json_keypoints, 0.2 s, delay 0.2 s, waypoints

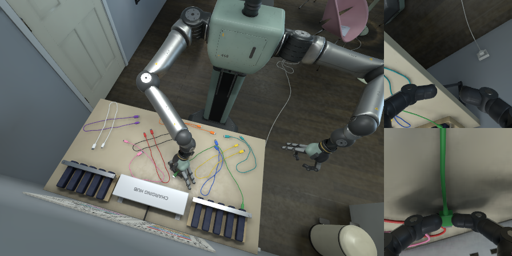R 658 -143 11, 41 -12 -90, 40 91 6, 10, tips 0 -16 129, 23 100 132, 0 12 130, -23 103 128. L 465 440 137, 20 -15 -97, 63 78 0, 25, tips 0 23 129, 23 -103 129, 0 -20 131, -23 -103 129. Base. Camera 858 -48 966, -46 -8 -89, -26 96 5
{"right": {"points": [608.2, -128.8, 118.7, 651.9, -157.0, 9.6, 663.9, -129.8, 11.4], "thumb": [0.0, -15.9, 129.3], "index": [23.0, 99.7, 131.9], "middle": [0.0, 11.6, 130.2], "ring": [-23.0, 103.3, 127.8]}, "left": {"points": [440.9, 458.8, 253.7, 478.8, 457.7, 137.6, 450.3, 422.8, 137.4], "thumb": [0.0, 22.6, 128.9], "index": [23.0, -102.6, 129.2], "middle": [0.0, -20.2, 130.9], "ring": [-23.0, -102.6, 128.9]}, "base": [0.0, 0.0, 0.000]}

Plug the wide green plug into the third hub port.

{"right": {"points": [580.7, -109.6, 182.8, 623.7, -138.2, 74.0, 633.7, -120.9, 75.3], "thumb": [0.0, 1.9, 116.9], "index": [23.0, 99.4, 132.3], "middle": [0.0, -14.6, 110.6], "ring": [-23.0, 103.1, 128.3]}, "left": {"points": [440.4, 459.8, 252.9, 478.4, 458.8, 136.9, 449.8, 423.7, 136.7], "thumb": [0.0, 22.5, 128.9], "index": [23.0, -102.8, 129.1], "middle": [0.0, -20.3, 130.8], "ring": [-23.0, -103.0, 128.5]}, "base": [0.1, 0.6, 0.000]}
